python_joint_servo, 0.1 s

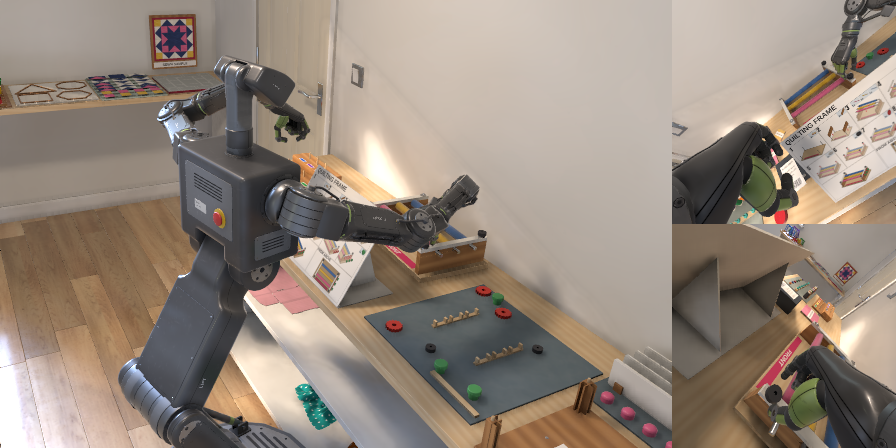R joints 69 17 -49 42 86 -84 -72, 611 -125 944, 0 1 -100, 5 100 1, 25, tips 15 19 125, 15 76 127, 6 43 80, -10 40 66, -21 39 60. L joints 83 73 -49 126 87 -89 37, 400 269 1168, 0 -1 -100, -96 27 0, 16, tips 17 -26 107, 17 -69 108, 6 -44 74, -10 -40 66, -22 -39 60. Torso joints 461. Base. Camera -839 -1244 1857, 62 65 -44, 74 -67 6
right.servo_j([1.202, 0.295, -0.847, 0.741, 1.502, -1.461, -1.250])
right.gripper.move(0.025)
right.move_thumb(0.015, 0.019, 0.125)
right.move_index(0.015, 0.076, 0.127)
right.move_middle(0.006, 0.043, 0.080)
right.move_ring(-0.010, 0.040, 0.066)
right.move_little(-0.021, 0.039, 0.060)
left.servo_j([1.449, 1.270, -0.855, 2.205, 1.510, -1.552, 0.638])
left.gripper.move(0.016)
left.move_thumb(0.017, -0.026, 0.107)
left.move_index(0.017, -0.069, 0.108)
left.move_middle(0.006, -0.044, 0.074)
left.move_ring(-0.010, -0.040, 0.066)
left.move_little(-0.022, -0.039, 0.060)
torso.move(0.461)
base.move(0.000, 0.000, 0.000)

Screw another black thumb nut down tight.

right.gripper.move(0.079)
right.move_thumb(0.015, -0.008, 0.124)
right.move_index(0.020, 0.101, 0.126)
right.move_middle(0.003, 0.094, 0.126)
left.move_little(-0.021, -0.039, 0.059)
